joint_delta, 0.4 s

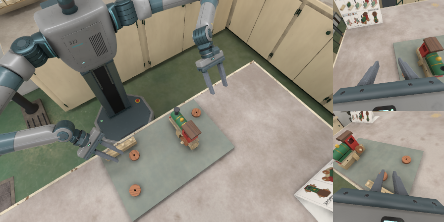R joints 84 55 -97 128 -134 47 73, 610 -147 130, 55 45 -70, 36 -89 -28, 30. L joints 110 78 -109 125 60 -61 -124, 618 429 223, 66 0 -75, 0 -100 0, 71. Torso joints 802. Base. Camera 937 -65 1008, -40 24 -88, 55 83 -3

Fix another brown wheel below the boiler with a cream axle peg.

R500577452592432532359500 L499499500499500500500500 B500500500
